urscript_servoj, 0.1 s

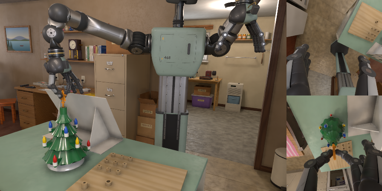R joints 125 59 -129 80 -82 23 -46, 540 -480 304, 0 10 -100, -89 45 4, 1, tips 0 -10 144, 23 78 145, 0 8 146, -23 78 145. L joints 151 24 -133 97 -74 52 -121, 511 195 501, 0 0 -100, 0 -100 0, 126, tips 0 76 145, 23 -74 147, 0 -74 147, -23 -74 147. Torso joints 875. Base. Camera 1304 -83 471, -98 -9 -20, -9 100 2
servoj([2.1732, 1.0276, -2.2520, 1.4010, -1.4397, 0.4080, -0.8045]) # right
rq_move(253) # right
set_thumb([0.000, -0.010, 0.144]) # right
set_index([0.023, 0.078, 0.145]) # right
set_middle([0.000, 0.008, 0.146]) # right
set_ring([-0.023, 0.078, 0.145]) # right
servoj([2.6377, 0.4170, -2.3188, 1.6964, -1.2943, 0.9029, -2.1096]) # left
rq_move(0) # left
set_thumb([0.000, 0.076, 0.145]) # left
set_index([0.023, -0.074, 0.147]) # left
set_middle([0.000, -0.074, 0.147]) # left
set_ring([-0.023, -0.074, 0.147]) # left
set_torso([0.875])
set_base([0.000, 0.000, 0.0000])

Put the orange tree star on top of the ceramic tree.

servoj([2.1528, 1.0359, -2.2502, 1.4027, -1.4217, 0.4035, -0.8034]) # right
rq_move(254) # right
set_thumb([0.000, -0.003, 0.141]) # right
set_middle([0.000, -0.004, 0.140]) # right
set_ring([-0.023, 0.077, 0.145]) # right
servoj([2.6392, 0.4177, -2.3173, 1.6990, -1.2948, 0.9030, -2.1075]) # left
set_base([0.000, 0.000, 0.0003])
